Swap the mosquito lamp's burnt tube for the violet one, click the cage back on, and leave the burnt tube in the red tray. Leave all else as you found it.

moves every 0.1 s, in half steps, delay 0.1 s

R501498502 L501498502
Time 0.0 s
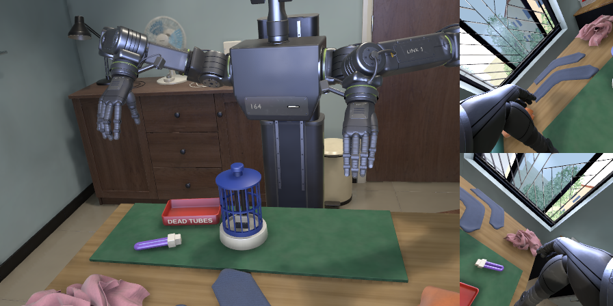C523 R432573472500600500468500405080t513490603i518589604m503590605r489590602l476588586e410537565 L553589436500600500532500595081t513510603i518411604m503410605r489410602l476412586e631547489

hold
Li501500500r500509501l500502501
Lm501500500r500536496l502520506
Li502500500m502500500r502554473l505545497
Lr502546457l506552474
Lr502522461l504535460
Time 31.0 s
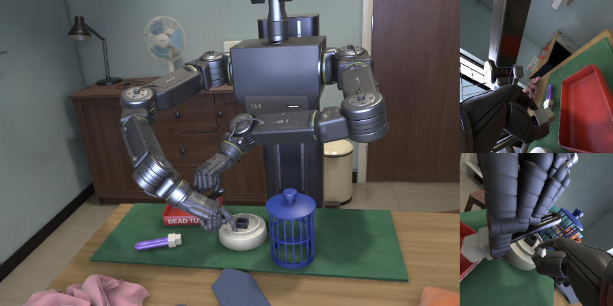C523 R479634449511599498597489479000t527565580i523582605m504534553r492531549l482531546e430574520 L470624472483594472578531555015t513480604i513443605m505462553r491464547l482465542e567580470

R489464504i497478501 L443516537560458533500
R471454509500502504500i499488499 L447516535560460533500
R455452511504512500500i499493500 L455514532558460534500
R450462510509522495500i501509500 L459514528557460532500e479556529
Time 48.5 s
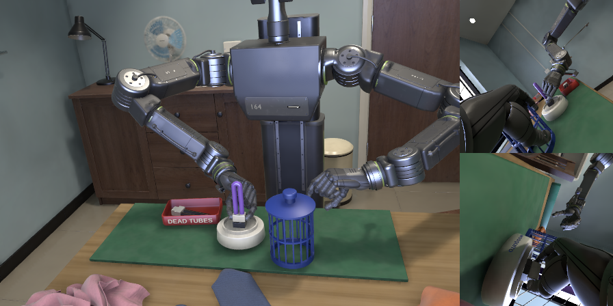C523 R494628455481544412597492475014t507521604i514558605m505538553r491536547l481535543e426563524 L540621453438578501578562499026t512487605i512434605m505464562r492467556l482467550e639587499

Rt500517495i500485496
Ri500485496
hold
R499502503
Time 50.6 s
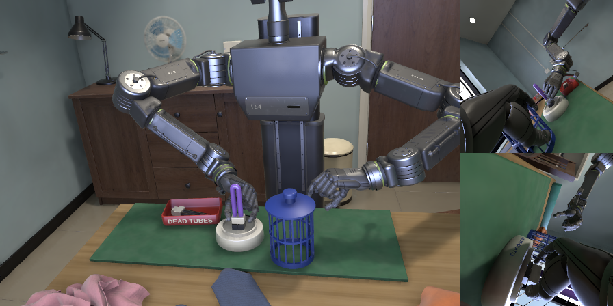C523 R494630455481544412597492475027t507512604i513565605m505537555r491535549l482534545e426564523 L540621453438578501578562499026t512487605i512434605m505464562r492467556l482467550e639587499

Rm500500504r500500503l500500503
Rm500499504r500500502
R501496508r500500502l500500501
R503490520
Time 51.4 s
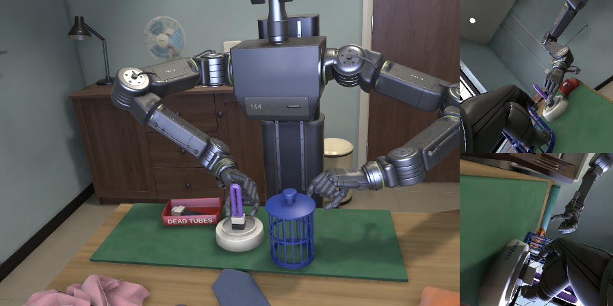C523 R495626462481545413597494476030t512510604i513568605m505536562r491534555l482533550e425559525 L540621453438578501578562499026t512487605i512434605m505464562r492467556l482467550e639587499

R512468547506498510500
R506482528
hold
hold
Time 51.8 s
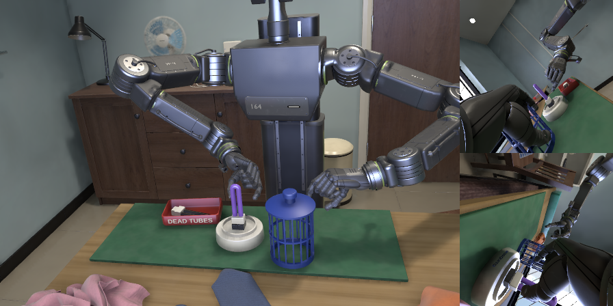C523 R497621469479547414597500476030t512510604i513568605m505536562r491534555l482533550e426553525 L540621453438578501578562499026t512487605i512434605m505464562r492467556l482467550e639587499

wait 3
R501498502
R503498501
hold
hold
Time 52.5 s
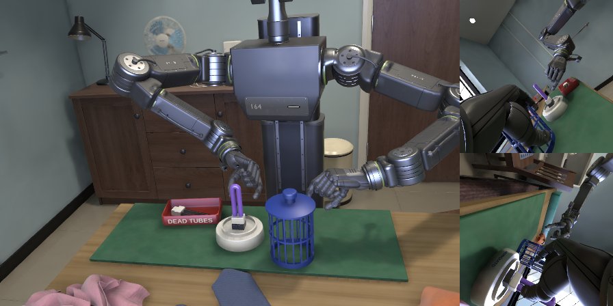C523 R497621469479547414597500476030t512510604i513568605m505536562r491534555l482533550e426552524 L540621453438578501578562499026t512487605i512434605m505464562r492467556l482467550e639587499

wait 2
Lt500501500i500499500
Lt500505501i501493501m499499510
Lt500514501i504486501m499488529
Lt500520499i506480499m499463540
Lt500518498m500451533
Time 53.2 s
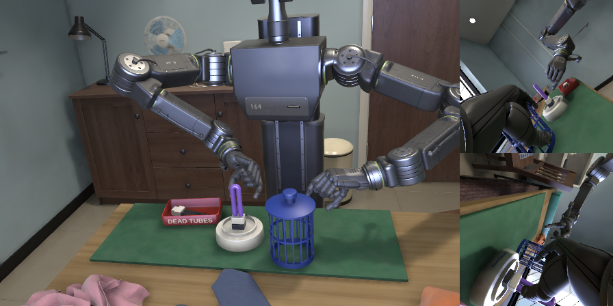C523 R497621469479547414597500476030t512510604i513568605m505536562r491534555l482533550e426552524 L540621453438578501578562499041t512496606i515424606m504460581r492467556l482467550e639587499

Li504490498m501461516
Lm501476502
hold
hold
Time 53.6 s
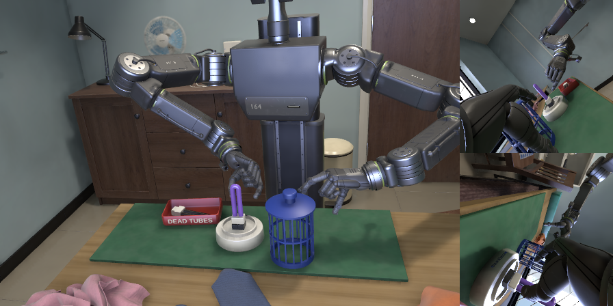C523 R497621469479547414597500476030t512510604i513568605m505536562r491534555l482533550e426552524 L540621453438578501578562499081t512510603i519411604m505414606r492467556l482467550e639587499

hold
hold
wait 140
R493500515499488498500 L496466500500496496500t500493501i500507501m500504500
R487502528499476498500 L492432497503492490500t500487501i500512501m500509500
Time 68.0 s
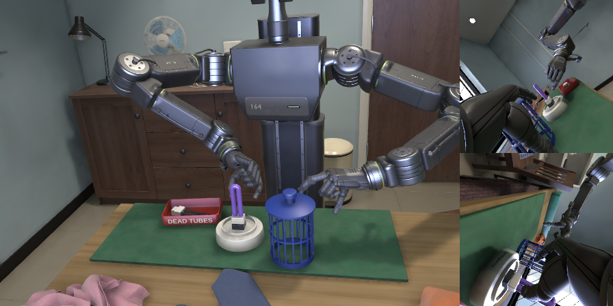C523 R497621469479547414597500477030t512510604i513568605m505536562r491534555l482533550e426552524 L540621453438579501579562499081t512510603i520411604m505411605r492467556l482467550e639587499

R480502544499464498500 L486392492503486486500t500485501i500515501m500513500
R475502552500456500500 L482370492506482483500t500488500i500511500m500512500
R477504552500456500500 L478358487507476480500t500495500i500505500m500506500
R479504545500462500500 L474358482509472477500t500497500i500503500m500505500
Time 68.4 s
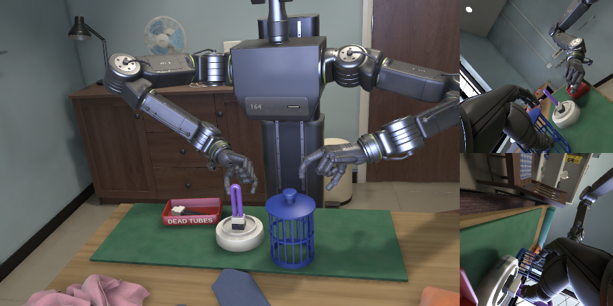C523 R495622477501547412600500500030t512510604i513568605m505536562r491534555l482533550e416554537 L538601451447584498584553509055t512494604i520428605m505425605r492467556l482467550e640577496

R485504529501476502500 L463374471512464470500t500495500m500502500e463438448
L452396458514456463500t501490500i500504500m500504500r500500498l500500498
R498500505 L443424447516446458500t500499500i500501500m500501500r500499500l501500500
L439450442517442455500t500503500m500502500
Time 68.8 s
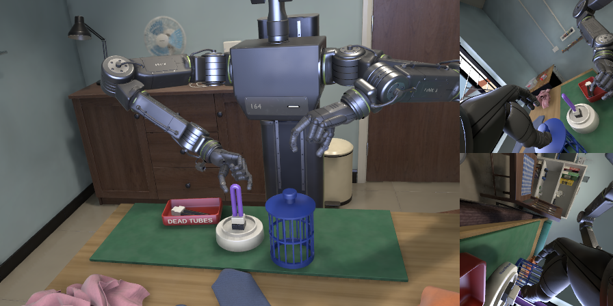C523 R493622480509547412599501511030t512510604i513568605m505536562r491534555l482533550e412557543 L531583445466594495589534532045t513487605i520430605m505428605r492466555l482467549e631567486

L443502445516442453500i500498500r500500501l500500501
L448552454515444456500t500503500
L460584464511454462500
L471588475508464471500
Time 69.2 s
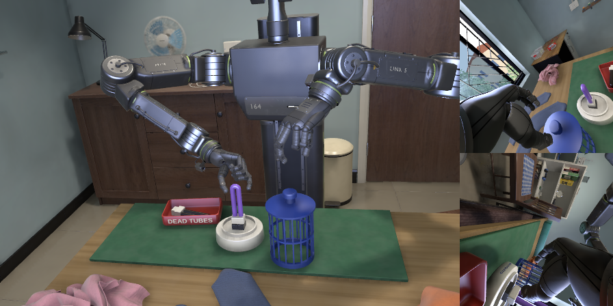C523 R493622480509547412599500511030t512510604i513568605m505536562r491534555l482533550e412556543 L523587436492600498579508561051t512492605i520429605m505429605r492466556l482467550e614561475

L484564487
L494536496503490490500
L498512501e495496498
hold
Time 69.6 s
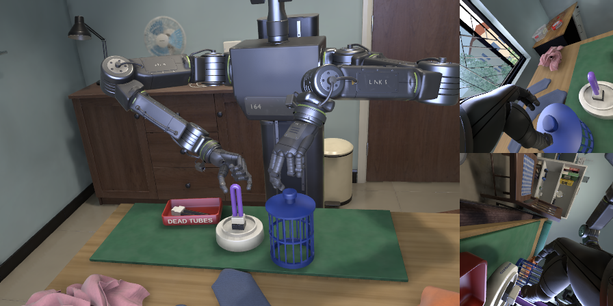C523 R493622480509547412599500511030t512510604i513568605m505536562r491534555l482533550e412556543 L521596434501600500573500568051t512492605i520429605m505429605r492466556l482467550e609563473

hold
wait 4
L503498503
hold
hold
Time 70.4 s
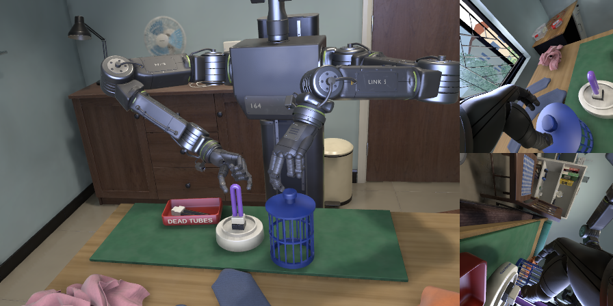C523 R493622480509547412599500511030t512510604i513568605m505536562r491534555l482533550e412556543 L521596434501600500573500568051t512492605i520429605m505429605r492466556l482467550e610562473

hold
L500512500501500502500t500497500i500503500m500503500
L498526501t500498500i500501500m500501500
L498538501t500492500i500503500m500503500r500500499l500500499
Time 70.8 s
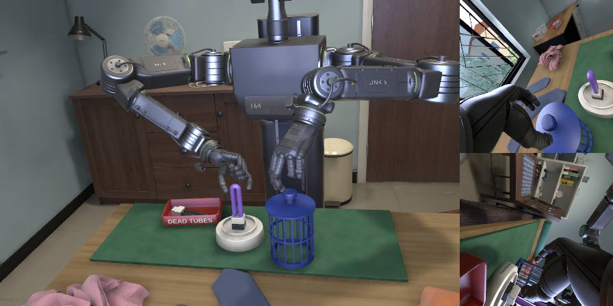C523 R493622480509547412599500511030t512510604i513568605m505536562r491534555l482533550e412556543 L521597434500600500573500568048t513491605i520430605m505431605r492466556l482467550e610563473

L498542501t500497500i500503500m500502500r500499500l501500500
L501538502t500495500m500503500r500500499l500500499
L501532502t500501500r500500501l501500500
hold
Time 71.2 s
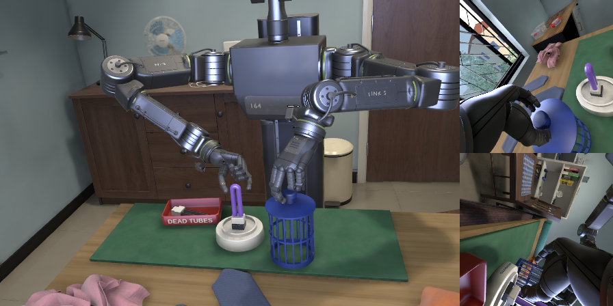C523 R493622480509547412599500511030t512510604i513568605m505536562r491534555l482533550e412556543 L521604434500600500573500568041t513486605i520433605m505433605r492466555l482467550e610566473

hold
L501502502
hold
hold
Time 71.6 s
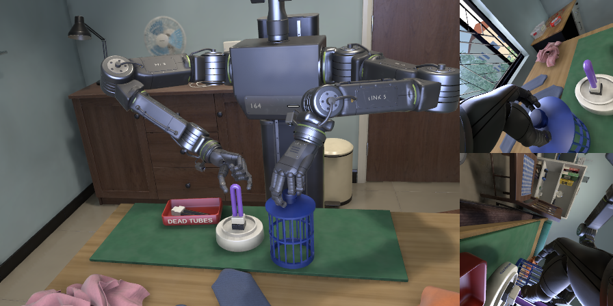C523 R493622480509547412599500511030t512510604i513568605m505536562r491534555l482533550e412556543 L521605434500600500573500568042t512488605i520433605m505434605r492466556l483467550e610566473

hold
Lt500495500i500506500m500505500
Lt500489500i500511500m500511500
Lt500488500i500512500m500512500
Lt500489500m500510500
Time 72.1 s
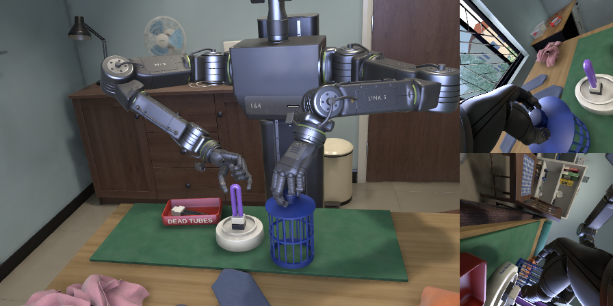C523 R493622480509547412599500511030t512510604i513568605m505536562r491534555l482533550e412556543 L521605434500600500573500568025t512480605i520442606m505442605r492466556l483467550e610566473

Lt501494498i500504499m500503499r500500499
Lt501486496i499507498m500505498r500500498l500500498
Lt502478491i499512496m500509495r500500497
Lt502477491m500510495l500500498
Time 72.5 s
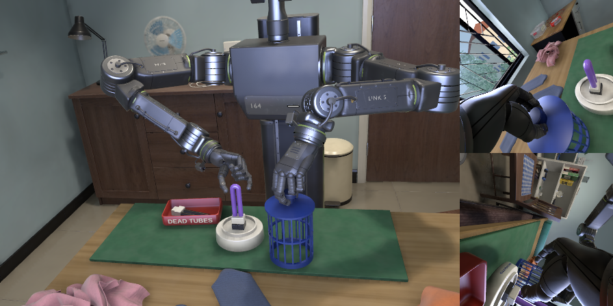C523 R493622480509547412599500511030t512510604i513568605m505536562r491534555l482533550e412556543 L521605434500600500573500568018t513476604i520445605m505445605r492466555l483467549e610566473

Lt502478492i498513496m500511495r500500498l500500498
Lt502482494i498512496m500510496r500500498
L501490502t501487496i498510497m500508497r500500498l501500498
L501480502r500500498
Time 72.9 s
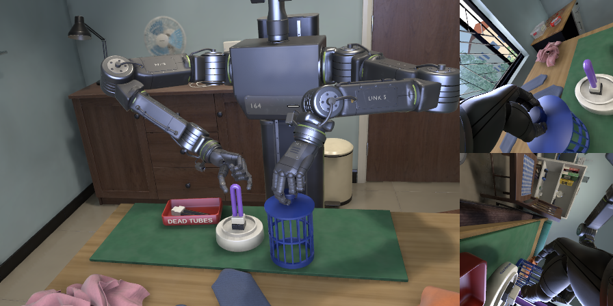C523 R493622480509547412599500511030t512510604i513568605m505536562r491534555l482533550e412556543 L521605434500600500573500568016t513474604i520445605m505446604r492466552l482467547e610566473

L501456502t501486496r500500498l500500498
L501426502m500507498r500500498
L501396502
L501374502r500499498l500499499e487440499
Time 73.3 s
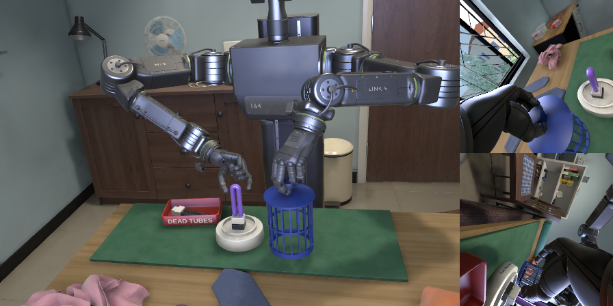C523 R493622480509547412599500511030t512510604i513568605m505536562r491534555l482533550e412556543 L521595434500600500573500568016t513475604i521445605m505446605r492467549l482467545e609562473

L496364506t502483495i498511497m500508497l500499499e484420502
L488360513t502481493i498512496m499509496e478396509
L470372527t502478492i497513496m499511495r499499499l500499499e468390512
L447390542e454394513
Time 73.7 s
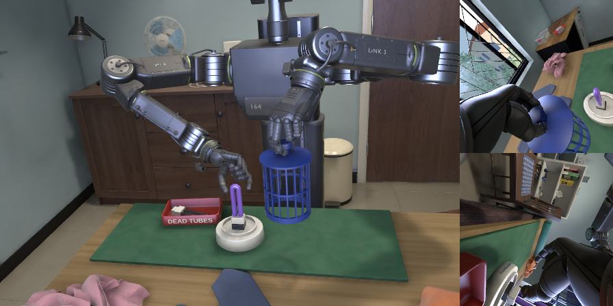C523 R493622480509547412599500511030t512510604i513568605m505536562r491534555l482533550e412556543 L519572435500600500573500568016t513474604i521445605m504447605r492466548l482466544e606547474

L425418556t502479492e440410512
L408448567r500499499e427432506
L401476572e422454502
L398496575e418468499
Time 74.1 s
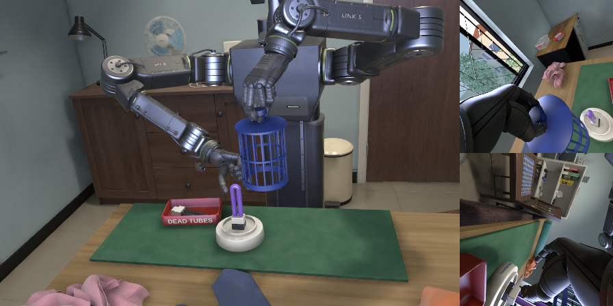C523 R493622480509547412599500511030t512510604i513568605m505536562r491534555l482533550e412556543 L505562445500600500573500568016t513474604i520445605m504447605r491465547l482465543e595534475

L414524565
L442560546499500503500
L471592524
L491610510
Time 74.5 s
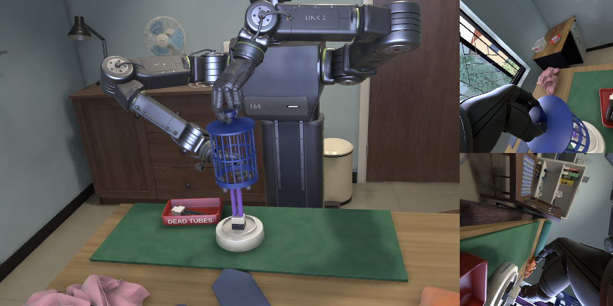C523 R493622480509547412599500511030t512510604i513568605m505536562r491534555l482533550e412556543 L493570454500600500573500568016t513474604i520445605m504447605r492464547l482465543e586534474

L499608503e500544483
L501594504e501544485
L501576504e499544485
L501560504t500483494m501509496r500499500e499538487
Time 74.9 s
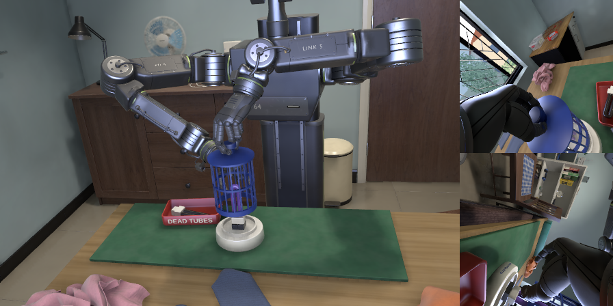C523 R493622480509547412599500511030t512510604i513568605m505536562r491534555l482533550e412556543 L492587454499600500573501568016t513474604i520445605m504447605r492464547l482465543e586541471

L503540501t500487496i499511497m501507497
L503522501
hold
Li498510497
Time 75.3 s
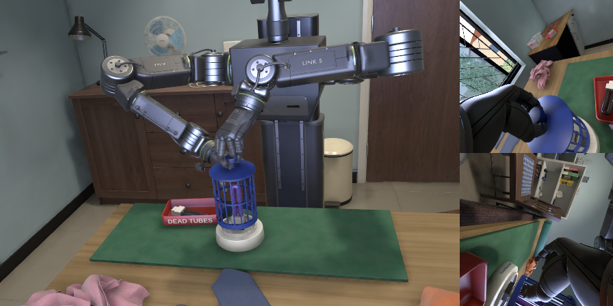C523 R493622480509547412599500511030t512510604i513568605m505536562r491534555l482533550e412556543 L492592454499600500573501568016t512475604i521446605m505447605r492464547l482465543e586544470

hold
hold
L497506499503500497500
L494514496506500493500
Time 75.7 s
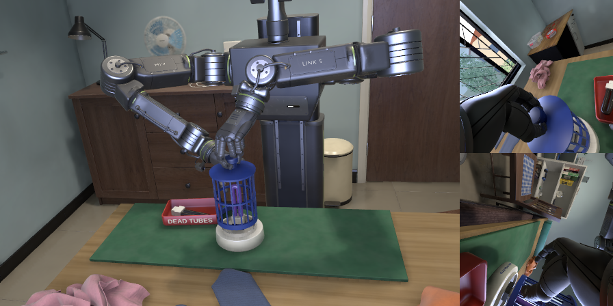C523 R493622480509547412599500511030t512510604i513568605m505536562r491534555l482533550e412556543 L492592454499600500573501568016t512475604i520446605m505447605r492464547l482465543e586544470

L493520494506500493500
L494520496504500494500
L501514502
L507506508
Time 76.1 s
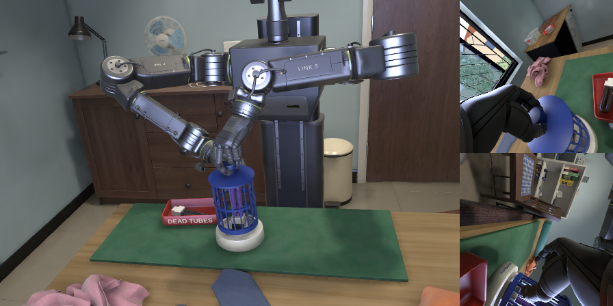C523 R493622480509547412599500511030t512510604i513568605m505536562r491534555l482533550e412556543 L491596453503600503573496568016t512475604i520446605m505447605r492464547l482465543e583546469

L511504511497500503500t501483495i498511497m500508497
L511504511495500504500t502481493i498512496m500509496
L510506509494500507500t502478492i498513496m500510496
L509506507496500506500
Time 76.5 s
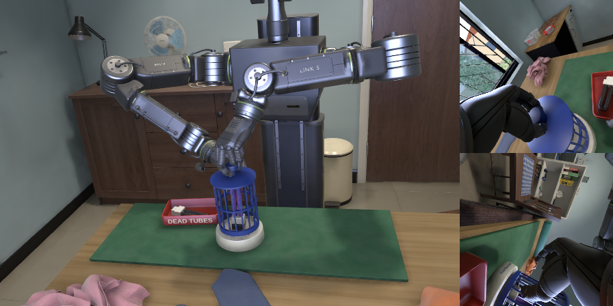C523 R493622480509547412599500511030t512510604i513568605m505536562r491534555l482533550e412556543 L492597454501600501573498568016t512475604i520446605m505447605r492464547l482465543e585546469

L507504506i497513495
L504502505
hold
hold
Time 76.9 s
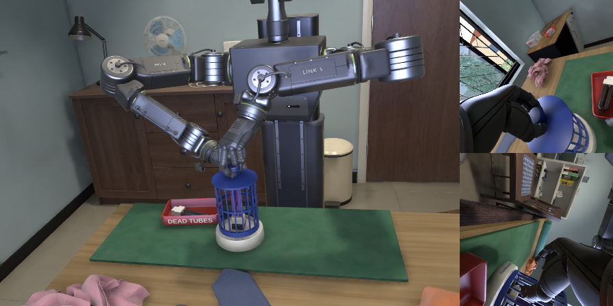C523 R493622480509547412599500511030t512510604i513568605m505536562r491534555l482533550e412556543 L493598455500600500573501568016t512475604i520446605m505447605r492464547l482465543e586547469

hold
L503504501
L503510501
L503516501
L503522501
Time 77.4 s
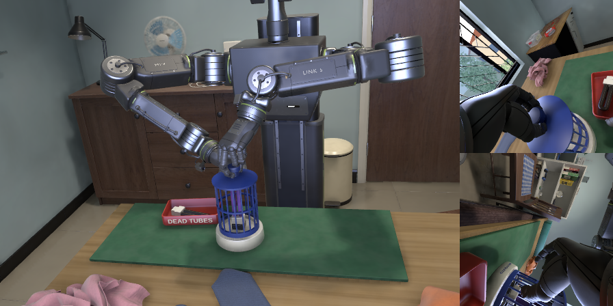C523 R493622480509547412599500511030t512510604i513568605m505536562r491534555l482533550e412556543 L493598455499600500573501568016t512475604i519446605m505447605r492464547l482465543e586547469

L503528501
L502530499t503478491i499512496
L503524501
L503516501
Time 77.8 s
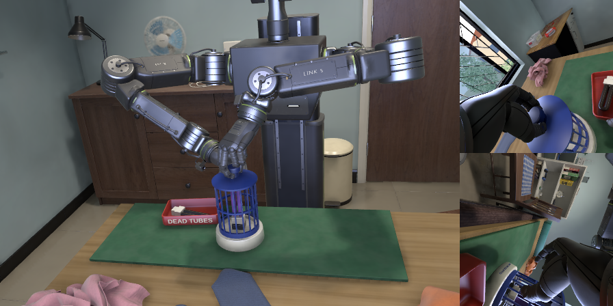C523 R493622480509547412599500511030t512510604i513568605m505536562r491534555l482533550e412557543 L493598455499600500573501568016t512474603i520445605m505446605r492464547l482465543e586548469

L501506502
L501498504
L501492504
L501488504
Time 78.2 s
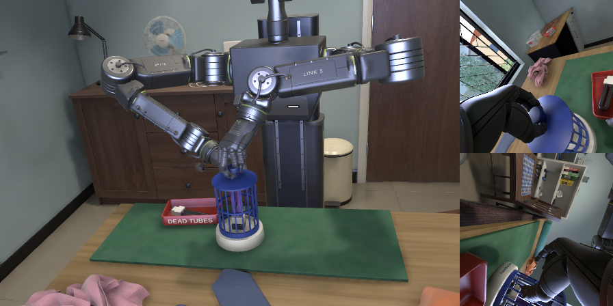C523 R493622480509547412599500511030t512510604i513568605m505536562r491534555l482533550e412557543 L493598455500600500573500568016t513475603i520446605m505446605r492464547l482465543e586548469

hold
hold
L503492503
Le499492503
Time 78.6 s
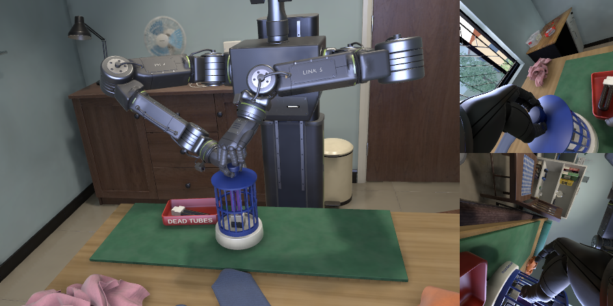C523 R493622480509547412599500511030t512510604i513568605m505536562r491534555l482533550e412556543 L493597455500600500573500568016t513475603i521445605m505446605r492464547l482465543e586547469

hold
hold
hold
hold
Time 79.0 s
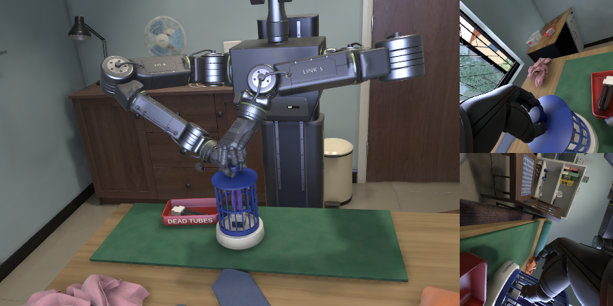C523 R493622480509547412599500511030t512510604i513568605m505536562r491534555l482533550e412556543 L493597455500600500573500568016t513475603i521445605m505446605r492464547l482465543e587547469

L501502502
L501506502
L501506502
hold
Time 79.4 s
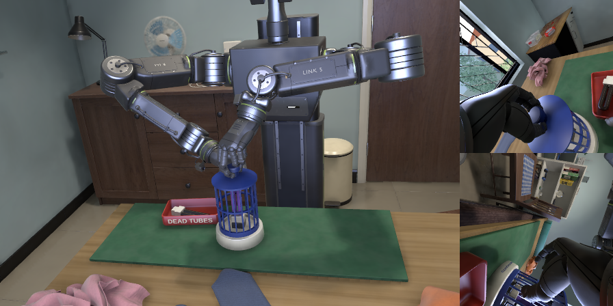C523 R493622480509547412599500511030t512510604i513568605m505536562r491534555l482533550e412556543 L493598455500600500573500568016t513475603i521446605m505447605r492464547l482465543e586547469

hold
hold
L503502501498500501500t501483495i498509498m500507497
Lt500494498i499503499m500503499
Lt500501500i500499500m500499500
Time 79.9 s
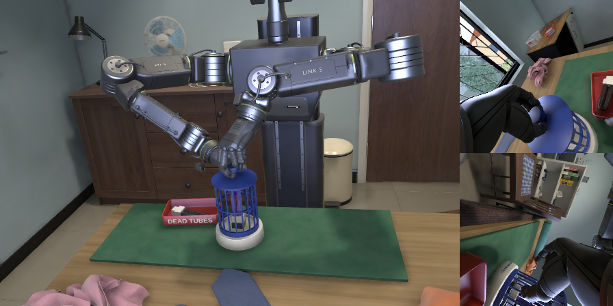C523 R493622480509547412599500511030t512510604i513568605m505536562r491534555l482533550e412557543 L493598455499600499573501568016t513475603i521446605m505447605r492464547l482465543e586547469

Lt500501500m500498500
Lt500502500i500498500m500497500
L502500499t499502500i500497500m500497500
Lt499506500i500493500m500493500r500501501l500500501
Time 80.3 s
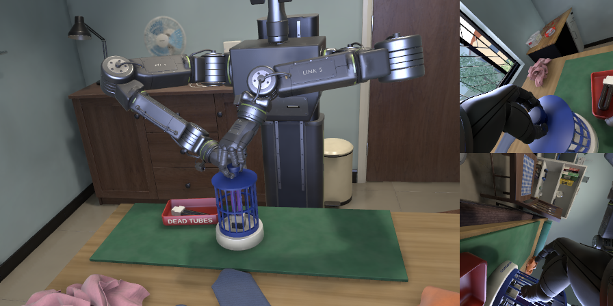C523 R493622480509547412599500511030t512510604i513568605m505536562r491534555l482533550e412557543 L493598455499600499573501568021t514478603i521444605m505444605r492464547l482465543e586547469

Lt498513500i500486500m500489500r500500503l500501503
Lt498514500i499486500r500501504
Lt498514501i498488500r500503504l501501504
Lt499510501i499498501m500497501r500502504l500500503
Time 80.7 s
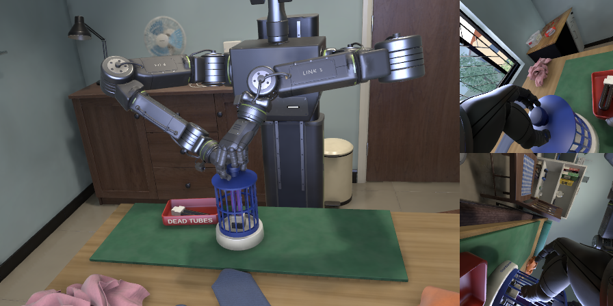C523 R493622480509547412599500511030t512510604i513568605m505536562r491534555l482533550e412557543 L493598455499600499573501568046t512491604i520429605m505434605r492465551l482466546e586547469

Lt500501501i500503501m500498501r500501504
R499496503 L501496502t501496500i500505500m500497501
R486486509 L501480502t501494500l500500501
R470470518 L503458501m501497500r500500501
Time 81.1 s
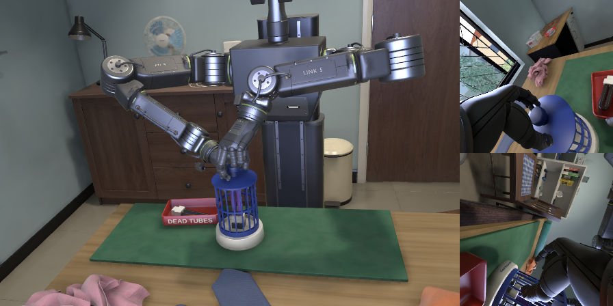C523 R492622480509547412599500511030t512510604i513568605m505536562r491534555l482533550e412556544 L493598455499600499573501568046t512491604i520432605m505432606r492466555l481466548e587547469

R455454528 L513432506m501500500l501501502
R444446532 L528418511m500501500
R444446532 L562426521l501501501e558466518
R451452527 L591442530e587474525
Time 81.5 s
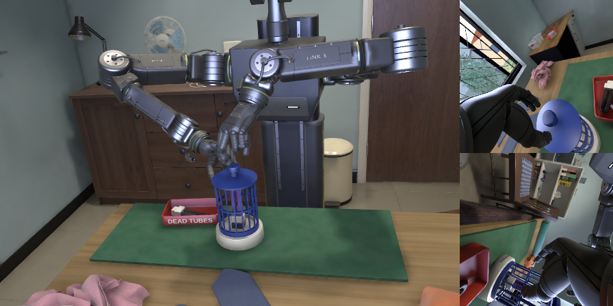C523 R484614485510547412599500511030t512510604i513568605m505536562r491534555l482533550e407553560 L497586456499600499573501568044t513489604i520432605m505432605r492466555l482467550e591542471

R469468518 L605458533
L595470530
L565482520
hold
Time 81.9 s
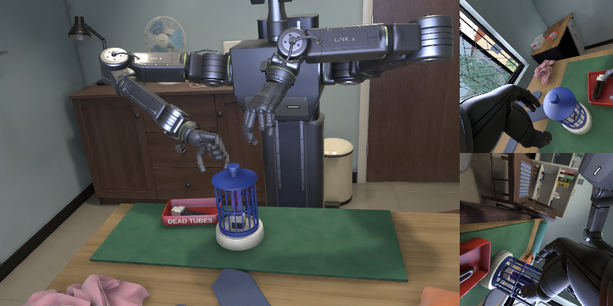C523 R480610487510547412599500511030t512510604i513568605m505536562r491534555l482533550e405554568 L513580461499600499573502568044t513489604i520432605m505432606r492466555l482467550e606540476

hold
hold
hold
hold
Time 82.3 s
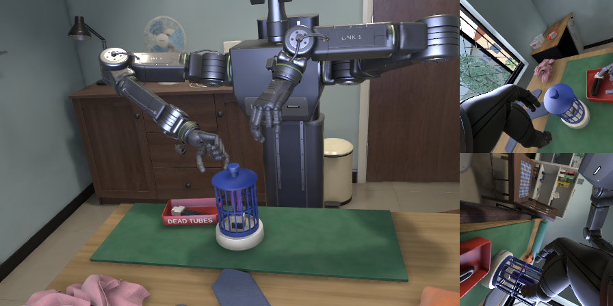C523 R479610487509547412599500511030t512510604i513568605m505536562r491534555l482533550e405554568 L514580461499600499573501568044t513489604i520432605m505432606r492466555l482467550e607540476

R503498501
hold
R503498501
hold
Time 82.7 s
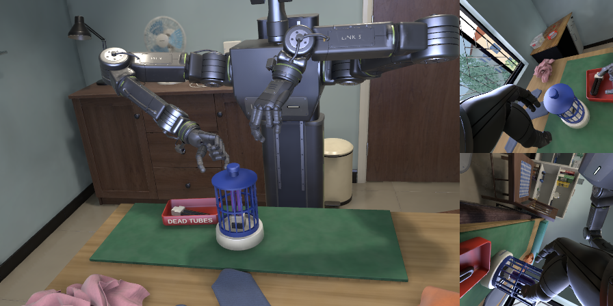C523 R479610487509547412599500511030t512510604i513568605m505536562r491534555l482533550e405553568 L514580461499600499573501568044t513489604i520432605m505432606r492466555l482467550e607540476

hold
hold
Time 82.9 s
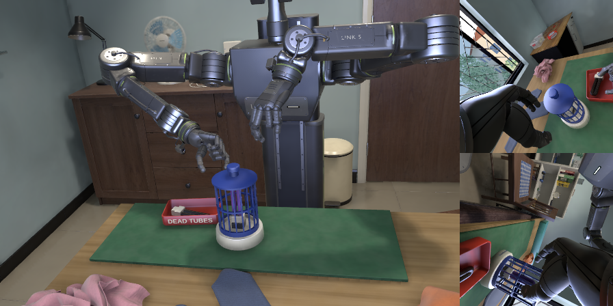C523 R480610487509547412599500511030t512510604i513568605m505536562r491534555l482533550e405553568 L514580461499600499573501568044t513489604i520432605m505432606r492466555l482467550e607540476

R503498501
done
